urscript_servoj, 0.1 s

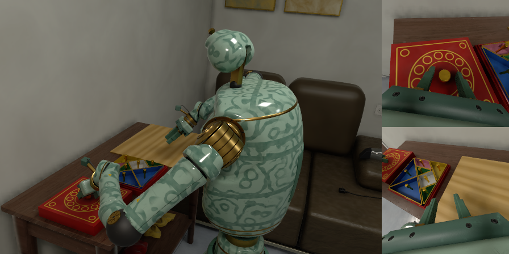R joints 59 95 -85 130 44 -20 -139, 422 -339 882, 64 36 -68, 49 -87 0, 40. L joints 51 38 -63 104 46 -63 -129, 570 119 823, 61 -33 -72, -49 -87 -2, 50. Torso joints 288. Base. Camera -53 1014 1529, 24 -89 -37, -96 -29 6
servoj([1.0368, 1.6601, -1.4775, 2.2737, 0.7681, -0.3514, -2.4221]) # right
rq_move(162) # right
servoj([0.8929, 0.6689, -1.1055, 1.8188, 0.8106, -1.0997, -2.2429]) # left
rq_move(140) # left
set_torso([0.288])
set_base([0.000, 0.000, 0.0000])

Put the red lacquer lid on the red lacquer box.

servoj([0.8901, 0.6685, -1.1066, 1.8154, 0.8058, -1.0939, -2.2442]) # left
